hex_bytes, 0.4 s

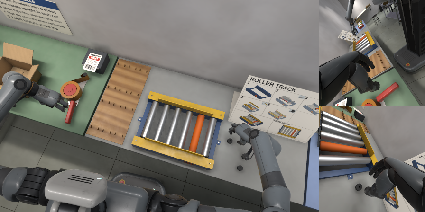R 369 1108 268, 0 100 0, -44 0 90, 38, tips 16 19 123, 26 74 125, 6 74 125, -13 40 66. L -487 1011 390, 0 100 1, -98 0 21, 43, tips 17 -17 124, 26 -76 125, 6 -76 125, -13 -40 66. Base. Camera 1221, -1 93 36, 100 1 0

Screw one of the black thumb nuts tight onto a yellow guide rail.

7F57FBA3E80F80383599C8008008008008008008008008008008008008008008008008008008DA800800800800800800800800800800800800800800800
